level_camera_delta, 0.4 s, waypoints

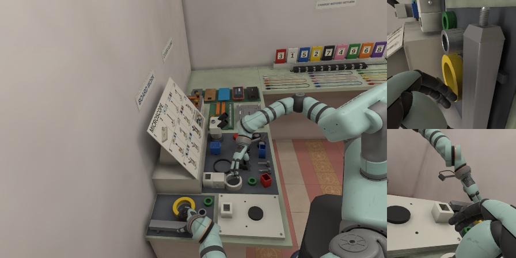R 112 787 676, 13 88 -46, -73 -23 -64, 67, tips 12 0 105, 18 79 106, 3 79 105. L -152 832 496, -73 67 11, -15 0 -99, 45, tips 12 -10 104, 18 -68 106, 3 -68 105. Base. Camera 1681, -8 62 78, 99 12 0

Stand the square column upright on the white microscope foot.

R500500500500500500499t500499500i500500500m500500500 L493520501500500501487t500492500i500507500m500507500 B500500500
